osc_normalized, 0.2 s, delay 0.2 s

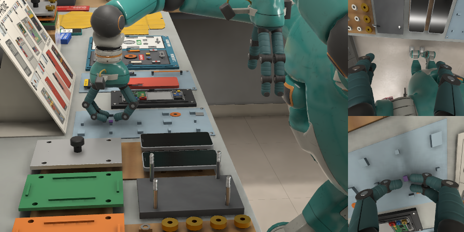R 568 -52 2, 0 0 -100, 97 -24 0, 13, tips 0 -15 129, 12 15 131, -12 15 130. L 293 228 200, 0 0 -100, 0 -100 0, 126, tips 0 75 145, 12 -74 147, -12 -74 147. Base. Camera 561 1205 526, -10 -92 -38, -99 11 1

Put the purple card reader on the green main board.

[0.000, 0.000, 0.000, 0.000, 0.000, 0.000, 0.93, 0.000, 0.030, -0.003, 0.000, -0.034, 0.000, 0.000, -0.030, 0.001, 0.000, 0.000, 0.000, 0.000, 0.000, 0.000, -1.00, 0.000, 0.000, 0.000, 0.000, 0.000, 0.000, 0.000, 0.000, 0.000, 0.000, 0.000, 0.000]
